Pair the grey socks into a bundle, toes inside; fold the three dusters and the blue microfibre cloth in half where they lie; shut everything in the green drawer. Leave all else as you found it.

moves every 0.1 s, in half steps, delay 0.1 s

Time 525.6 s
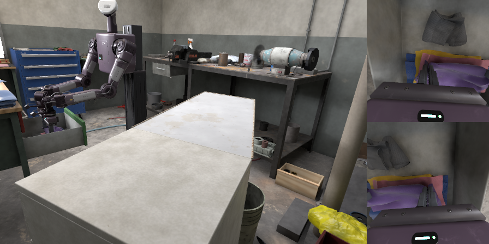C521 R267658619496600497434500575003e309588699 L295658587496600496433500574004e380588622

R492524493 L492522493
R496514499 L497514497501500498500
R499502502500500500500
hold
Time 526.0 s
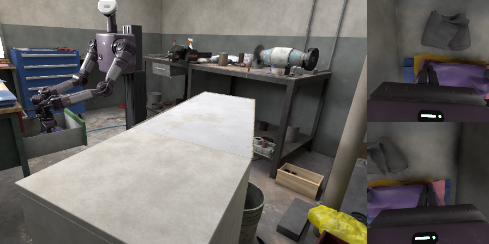C521 R265663617498600497434500575003e306585695 L294663586498600498433500575004e376585620

R502498501
hold
hold
hold
hold
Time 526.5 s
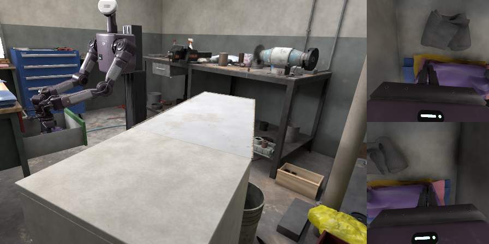C521 R265663617498600498433500575003e306585695 L294663586498600498433500575004e376585620

hold
R510476508499500502500 L508476507497500503500
R518454515497500503500 L516454515496500505500
R521448519496500505500 L522448520496500505500
R521452519496500505500 L522452520497500503500
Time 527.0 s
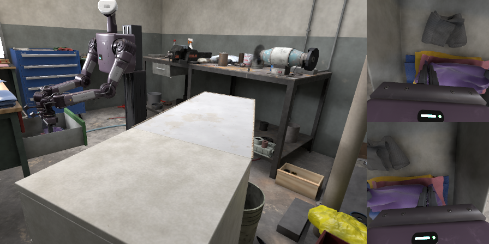C521 R268657619496600496433500575003e309588698 L296657587495600496433500575004e380588622

R522456520496500505500 L522456520497500503500
R522458521497500503500 L522458521497500503500
R525458523496500505500 L525458523496500505500
R527458525495502507500 L527458524493500506500
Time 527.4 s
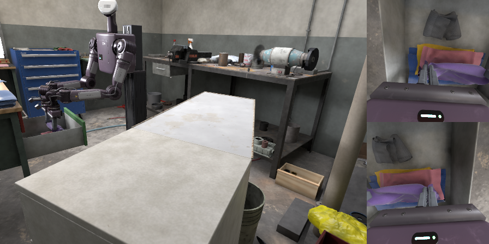C521 R272647623493599493433501574003e316592705 L300647592492599493433500575004e388592627

R528460528495500507500 L528460526493500506500
R528464526495500507500 L530464529494500504500
R528470526495500507500 L528470528495500507500
R528474526496500505500 L528474526495500507500
